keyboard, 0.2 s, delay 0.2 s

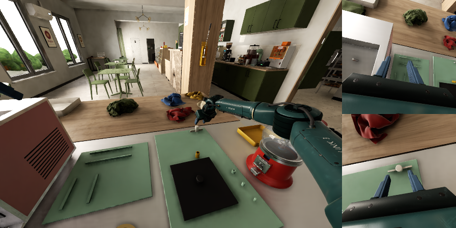R 192 422 623, -11 88 46, 97 0 24, 48. L -471 118 305, -13 77 63, 98 0 20, 45. Base. Camera 531, 0 50 86, 100 0 0

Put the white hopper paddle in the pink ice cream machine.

-
